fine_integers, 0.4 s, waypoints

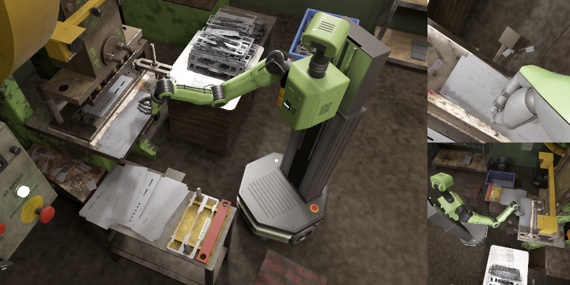R 600 -471 823, 58 -75 -33, -20 25 -95, 0, tips 15 40 125, 22 52 126, 4 50 126, -13 51 122. Base. Camera 848 658 1978, -30 -53 -79, -88 48 1
59999,-47135,82298,-7446,21707,-15506,0,1525,4020,12454,2166,5168,12601,425,5021,12568,-1297,5090,12180,0,0,0

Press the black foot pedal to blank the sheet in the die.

53490,-41435,79343,-8042,20542,-15464,0,1703,5753,11753,1979,4026,12096,418,4543,12288,-1296,5147,12178,22,0,-2
